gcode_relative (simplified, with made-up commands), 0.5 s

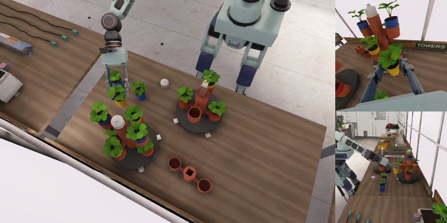R 584 -351 183, 77 39 -51, 47 -88 2, 48. Base. Camera 879 36 949, -36 -20 -91, -40 91 -5

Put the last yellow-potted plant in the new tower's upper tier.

G91 G1 X-42.5 Y91.8 Z32.6 A0.7 B0.1 C20.4 S46.5
